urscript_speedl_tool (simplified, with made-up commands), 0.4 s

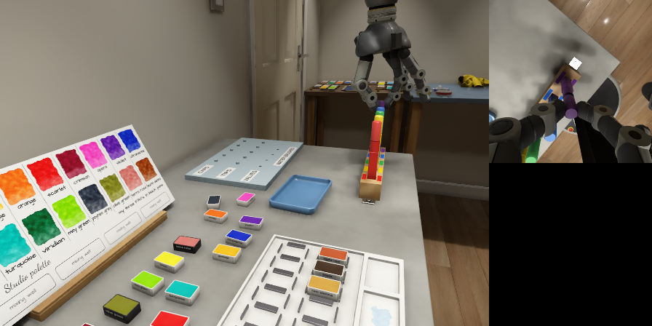R 323 142 800, 10 100 1, 98 -10 18, 9, tips 0 -17 175, 30 94 176, 0 15 177, -30 96 176. Base. Camera 302, -1 34 94, 100 4 0

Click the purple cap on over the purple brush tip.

speedl(in_tool([0.001, -0.001, 0.015, 0.00, 0.00, 0.00]), a=5)
rq_move(255)
set_thumb([0.000, 0.000, 0.000])
set_index([0.000, 0.000, 0.000])
set_middle([0.000, 0.000, 0.000])
set_ring([0.000, 0.000, 0.000])
set_base([0.000, 0.000, 0.000])
